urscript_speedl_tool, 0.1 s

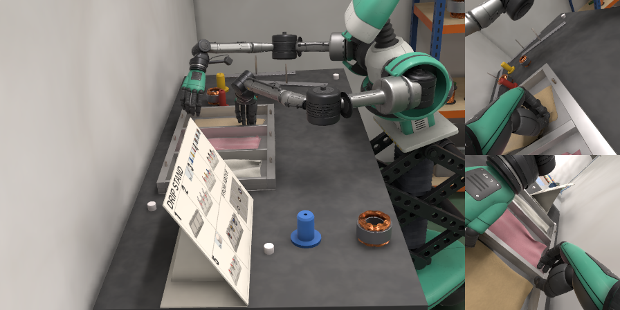R -179 752 1787, -18 98 -9, -6 -11 -99, 14, tips 15 32 124, 21 61 125, 4 61 125, -13 62 122, -27 64 109. L 9 814 1786, -1 100 1, -6 1 -100, 0, tips 15 -42 124, 22 -50 126, 4 -50 125, -13 -47 122, -28 -49 109. Base. Camera 845, -3 46 89, 100 7 0

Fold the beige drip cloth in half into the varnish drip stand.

speedl(in_tool([0.000, 0.000, 0.000, 0.00, 0.00, 0.00]), a=5) # right
rq_move(216) # right
set_thumb([0.000, 0.000, 0.000]) # right
set_index([0.000, 0.000, 0.000]) # right
set_middle([0.000, 0.000, 0.000]) # right
set_ring([0.000, 0.000, 0.000]) # right
set_little([0.000, 0.000, 0.000]) # right
speedl(in_tool([-0.001, 0.014, 0.018, 0.00, 0.00, 0.00]), a=5) # left
rq_move(255) # left
set_thumb([0.000, 0.000, 0.000]) # left
set_index([0.000, 0.000, 0.000]) # left
set_middle([0.000, 0.000, 0.000]) # left
set_ring([0.000, 0.000, 0.000]) # left
set_little([0.000, 0.000, 0.000]) # left
set_base([0.000, 0.000, 0.00])
